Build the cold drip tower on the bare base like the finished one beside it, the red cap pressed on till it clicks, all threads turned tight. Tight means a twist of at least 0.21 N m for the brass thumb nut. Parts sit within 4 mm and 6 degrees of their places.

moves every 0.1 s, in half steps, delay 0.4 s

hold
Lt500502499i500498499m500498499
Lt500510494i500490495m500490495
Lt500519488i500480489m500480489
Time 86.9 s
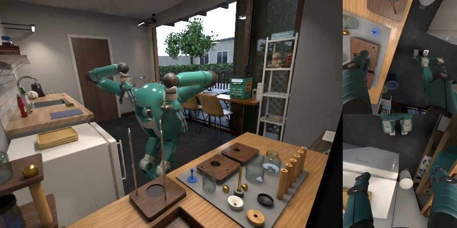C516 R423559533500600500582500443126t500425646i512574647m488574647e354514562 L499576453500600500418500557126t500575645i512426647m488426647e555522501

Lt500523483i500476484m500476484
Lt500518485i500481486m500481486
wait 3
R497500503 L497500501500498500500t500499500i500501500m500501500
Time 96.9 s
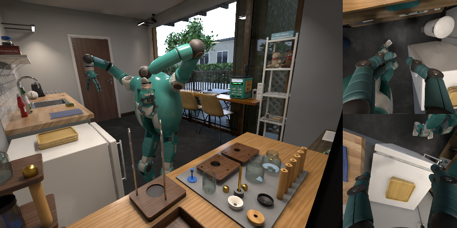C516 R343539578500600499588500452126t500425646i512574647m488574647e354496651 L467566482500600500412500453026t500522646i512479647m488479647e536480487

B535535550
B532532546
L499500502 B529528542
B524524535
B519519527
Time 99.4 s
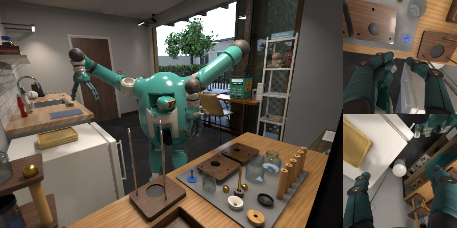C516 R374539487500600499599500487126t500425646i512574647m488574647e357496560 L522584434500600500427500432026t500522646i512479647m488479647e580487461

L499516493e493510492
L499506497
hold
hold
hold
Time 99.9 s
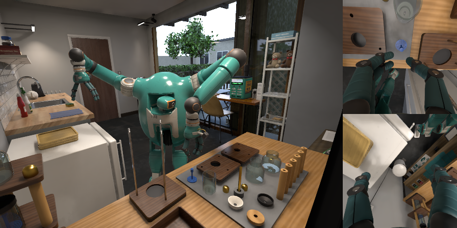C516 R374539487500600499599500487126t500425646i512574647m488574647e357496560 L521602426500600500421500439026t500522646i512479647m488479647e574496452

hold
L496522498
L493546497501500498500
L495560497
L498562499
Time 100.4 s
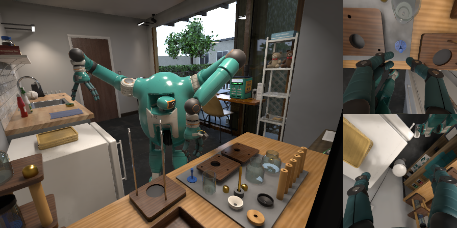C516 R374539487500600499599500487126t500425646i512574647m488574647e358496560 L521602426500600500420500440026t500522646i512479647m488479647e573497452

L500552500
L500540500
L500520500
hold
hold
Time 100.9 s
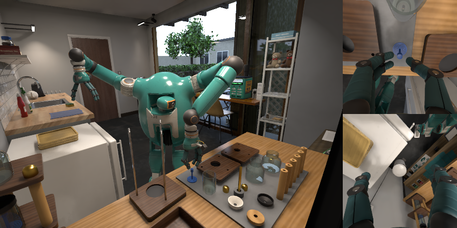C516 R374539487500600499599500487126t500425646i512574647m488574647e358496559 L520616425501600501420501440026t500522646i512479647m488479647e569504447

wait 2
Lt500494500i500505500m500505500
hold
Lt500494500i500505500m500505500
Lt500494500i500505500m500505500
Lt500494500i500505500m500505500
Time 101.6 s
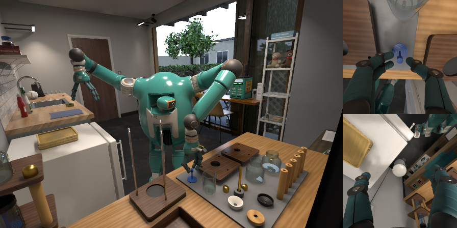C516 R374539487500600499599500487126t500425646i512574647m488574647e358496560 L520619425500600500420501440025t500522646i512479647m488479647e568507446

Lt500494500i500505500m500505500
Lt500494500i500505500m500505500
Li500505500m500505500
Lt500497498i500501499m500502499
Lt500495497i500503498m500504498
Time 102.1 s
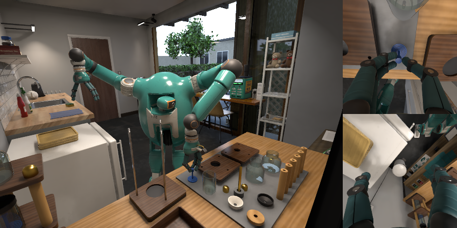C516 R374539487500600499599500487126t500425646i512574647m488574647e358496560 L520619425500600500420501440008t500512646i512487647m488487647e568507446

Lt500493497i500504498
Lm500505498
L500488500
L500466500i500505498
L500442500e511460518
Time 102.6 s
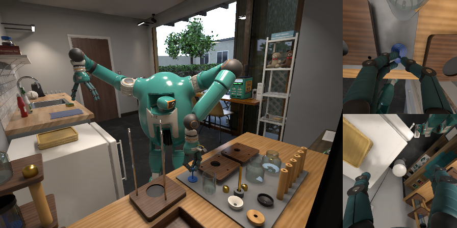C516 R374539487500600499599500487126t500425646i512574647m488574647e358496560 L520619425500600500420501440003t500509646i512489646m488489647e568507446

L500422500
L503408495
L508406488
L521418470
L535442448
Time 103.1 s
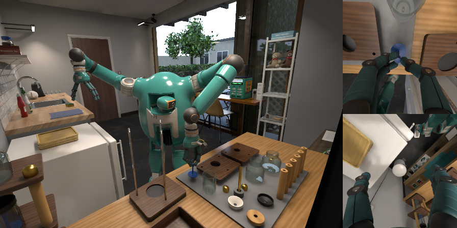C516 R374539487500600499599500487126t500425646i512574647m488574647e357496560 L520610425500600500420500440002t500509646i512489646m488489647e570503448

L538466442
L527484455
L517492473
L507498490
hold
